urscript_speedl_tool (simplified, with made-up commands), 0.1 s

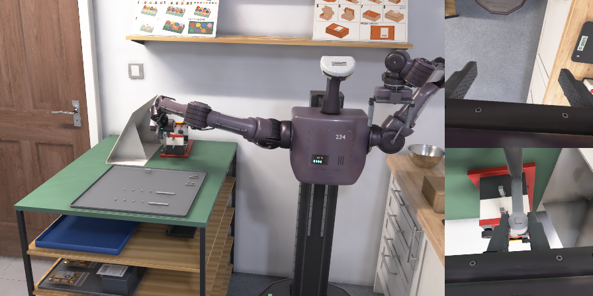R -266 638 2036, 4 70 71, -100 -2 8, 23. L 565 395 1426, 0 100 0, 99 0 -12, 110. Base. Camera 779, 1 33 95, 100 -2 0

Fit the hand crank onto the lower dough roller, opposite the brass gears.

right: speedl(in_tool([-0.006, 0.010, 0.016, 0.01, 0.01, -0.05]), a=5)
right: rq_move(255)
left: speedl(in_tool([0.000, 0.000, 0.000, 0.00, 0.00, 0.00]), a=5)
left: rq_move(0)
set_base([0.000, 0.000, 0.00])
